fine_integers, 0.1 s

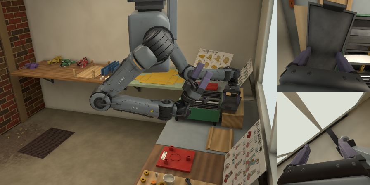R 233 -202 599, 45 2 89, -19 98 7, 94. L 530 456 154, 0 -1 -100, -92 39 0, 83. Base. Camera 70 -1261 932, -11 92 -38, 99 9 -5
23322,-20158,59859,283,4638,2019,9400,53049,45590,15407,17364,-26153,91,8286,0,0,0

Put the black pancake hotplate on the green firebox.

23306,-20089,59817,294,4641,2021,9400,49304,48116,16207,12931,-28596,83,9384,9,3,1
